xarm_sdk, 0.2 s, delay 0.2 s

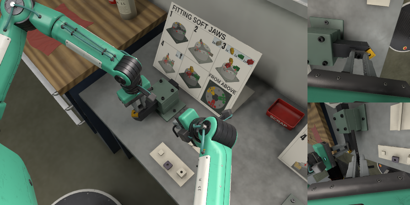R 643 -10 193, -18 69 -70, 17 -68 -71, 6. L 574 167 119, 0 0 -100, -99 -16 0, 21. Base. Camera 485 -362 944, 14 52 -84, 88 -46 -13
right.set_servo_cartesian([642.6, -9.8, 192.5, -134.8, 0.5, 14.1])
right.set_gripper_position(48)
left.set_servo_cartesian([574.0, 167.3, 118.8, 179.8, 0.1, -81.0])
left.set_gripper_position(162)
base.move(0.0, 0.0, 0.0)

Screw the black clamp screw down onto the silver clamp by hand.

right.set_servo_cartesian([642.8, -9.6, 192.5, -134.8, 0.6, 14.1])
right.set_gripper_position(0)
left.set_servo_cartesian([574.1, 167.6, 118.7, 179.7, 0.1, -81.9])
left.set_gripper_position(0)
base.move(0.0, 0.1, 0.0)
